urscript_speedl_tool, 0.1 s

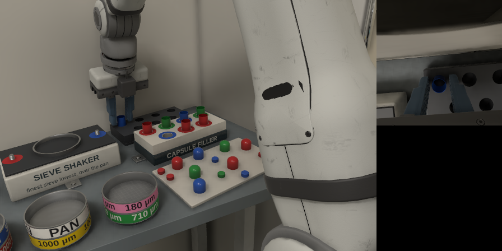R -165 261 650, -15 97 21, 83 0 56, 27. Camera 305, -2 41 91, 100 5 0

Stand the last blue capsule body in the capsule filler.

speedl(in_tool([-0.001, -0.001, 0.006, 0.00, 0.00, 0.00]), a=5)
rq_move(220)
